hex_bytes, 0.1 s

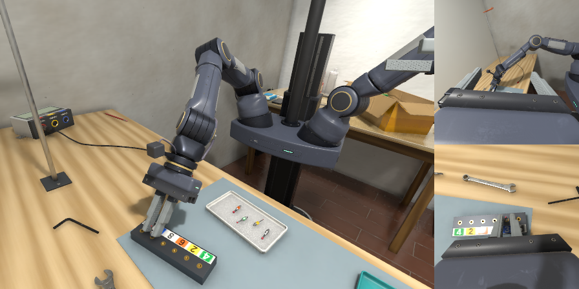R -105 360 328, -32 77 -55, -87 -1 49, 14. L 338 16 421, -95 7 30, 30 32 90, 110. Camera 405, 3 45 89, 100 -7 0

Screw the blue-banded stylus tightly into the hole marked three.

8007FB7F59318196A3DEE800800800800800800000
